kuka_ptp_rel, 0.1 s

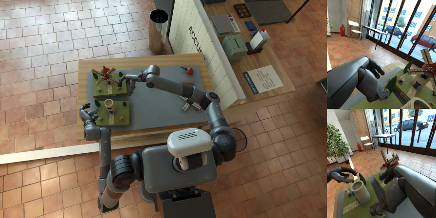R joints 62 23 -59 88 80 -47 41, 539 202 195, -46 50 -73, 77 63 -5, 72, tips 16 2 124, 28 91 125, 6 91 125, -13 40 66. L joints -31 24 7 131 2 -43 93, 467 412 135, 71 -36 -61, -45 -90 0, 41, tips 17 -18 124, 26 -75 125, 6 -76 125, -13 -41 66. Torso joints 745. Base. Camera 32 136 1184, 33 -14 -93, -15 -98 10

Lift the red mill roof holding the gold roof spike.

R: PTP_REL {A1 -1.61, A2 3.61, A3 0.70, A4 2.99, A5 -2.23, A6 -0.32, A7 3.57}
L: PTP_REL {A1 0.02, A2 -0.02, A3 -0.03, A4 0.01, A5 -0.05, A6 -0.02, A7 0.01}
